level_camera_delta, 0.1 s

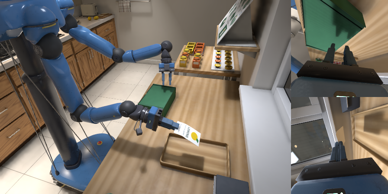R 94 551 580, 91 21 -35, -20 98 7, 0. L 97 587 1008, -3 86 -50, 100 0 -6, 30. Base. Camera 728, -3 56 83, 100 6 0

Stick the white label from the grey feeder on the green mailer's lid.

R482503566500501500499 B500500500
